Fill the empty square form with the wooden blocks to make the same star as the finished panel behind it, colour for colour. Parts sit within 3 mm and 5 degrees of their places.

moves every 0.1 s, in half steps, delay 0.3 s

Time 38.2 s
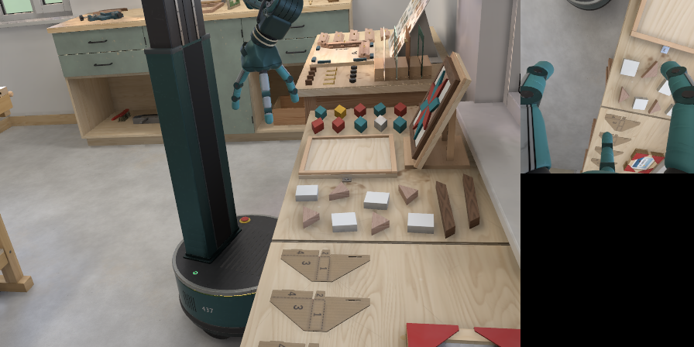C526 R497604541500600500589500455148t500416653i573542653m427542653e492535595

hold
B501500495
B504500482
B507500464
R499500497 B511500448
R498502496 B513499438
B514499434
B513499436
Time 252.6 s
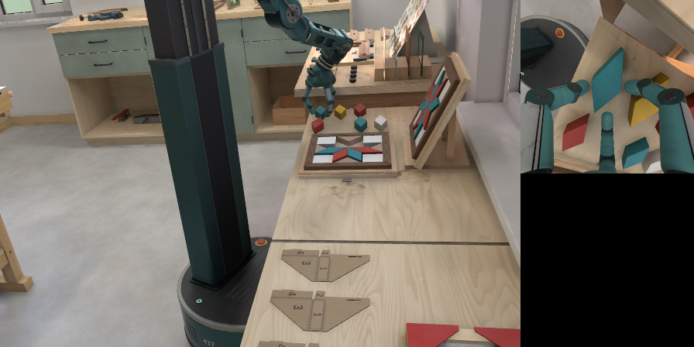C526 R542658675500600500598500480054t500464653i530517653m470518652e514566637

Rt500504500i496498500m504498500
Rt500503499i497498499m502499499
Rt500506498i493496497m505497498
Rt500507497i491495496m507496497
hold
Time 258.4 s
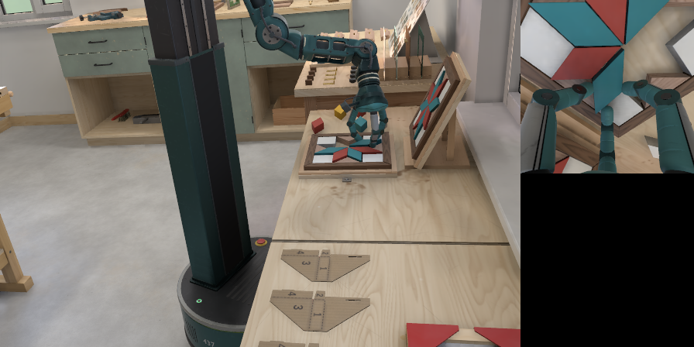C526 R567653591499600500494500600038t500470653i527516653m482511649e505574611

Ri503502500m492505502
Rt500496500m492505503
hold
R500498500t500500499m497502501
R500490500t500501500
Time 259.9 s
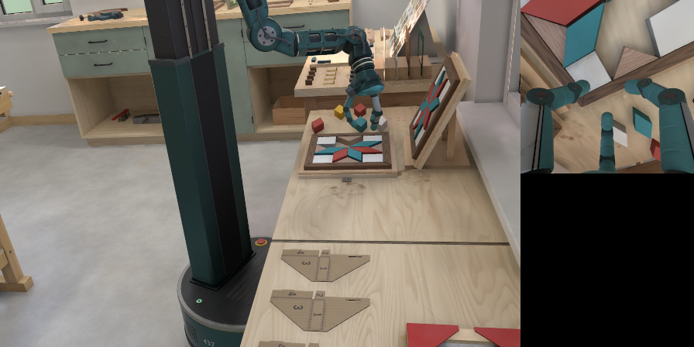C526 R569647615499600499453500588054t500465653i531518653m469518652e498575616

R509506627503436499500
R509510627503434499500
R508512624503436499500
R505514608501446498500
R504516586501456498500
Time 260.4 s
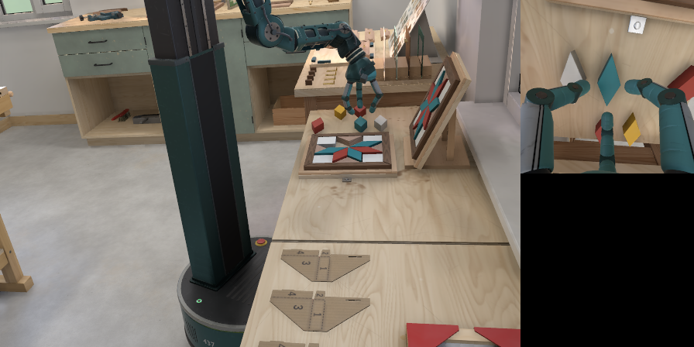C526 R571648650499600499410500544054t500465653i531518653m469518652e501574624

R504518560503470499500
R503516535502482501500
R502510515502492501500
hold
hold
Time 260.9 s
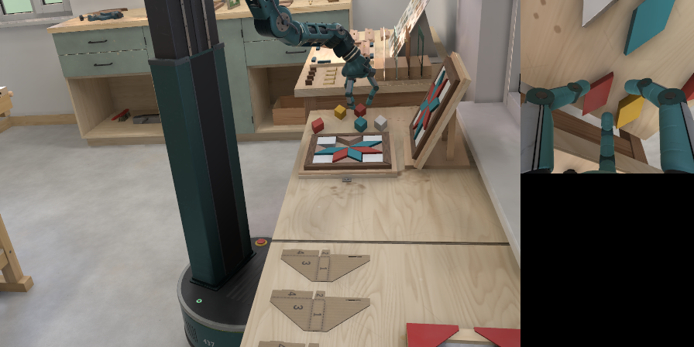C526 R572652671500600499400500509054t500465653i531518653m469518652e507570634

R498500499
R498502499
R500510500
R500520500
R500522500
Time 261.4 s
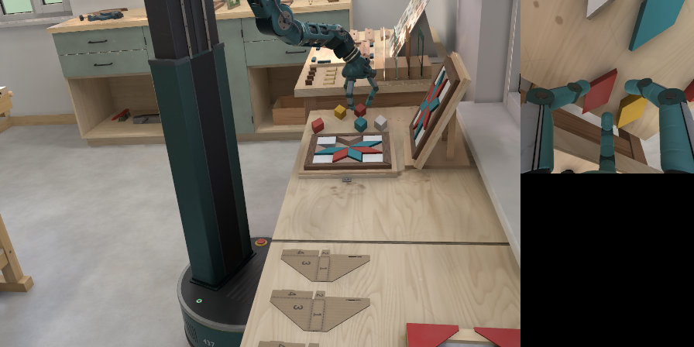C526 R572653671500600500400500508054t500465653i531518653m469518652e507570634

R500520500
R500512500
hold
hold
hold
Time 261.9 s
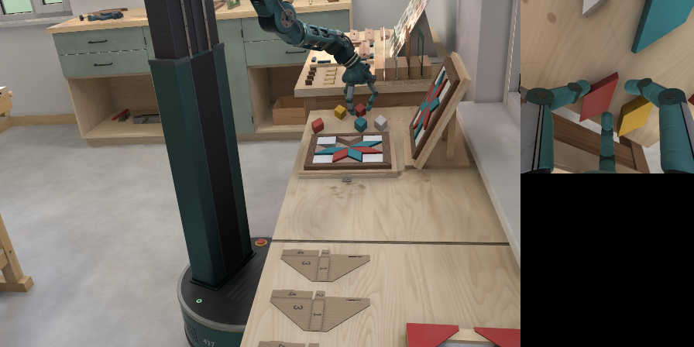C526 R572658671500600500400500508054t500465653i531518653m469518652e510569636

Rt500505500i495497500m504498500
hold
Rt500505500i495497500m504498500
Rt500505500i496498500m504498500
Rt500501500i499499500m501499500
Rt500503498i496497498m504498498
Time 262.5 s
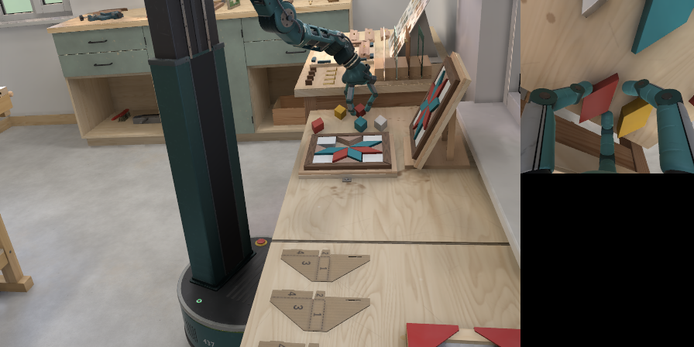C526 R572658671500600500400500508045t500469653i526515653m472516652e510569636

Rt500506498i492495497m509495497
Rt500507498
R500492500
R500482500t500507498
R499472497
